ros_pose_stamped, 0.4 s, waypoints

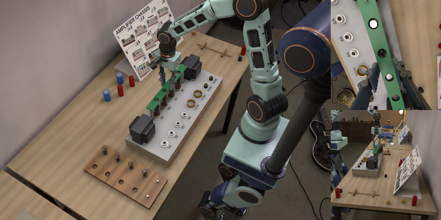R 463 -49 1017, 0 0 -100, 100 -1 0, 33. Base. Camera -18 771 2040, 32 -53 -79, -86 -51 0
pose: {position: {x: 0.4631, y: -0.0489, z: 1.0169}, orientation: {x: 0.709, y: 0.705, z: -0.001, w: 0.003}}
gripper: {position: 0.0330}
base: {forward: 0.0000, left: 0.0000, turn_left: 0.000}

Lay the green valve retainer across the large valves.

pose: {position: {x: 0.4632, y: -0.0489, z: 1.0149}, orientation: {x: 0.710, y: 0.704, z: -0.004, w: 0.005}}
gripper: {position: 0.0452}
base: {forward: -0.0001, left: 0.0000, turn_left: 0.000}
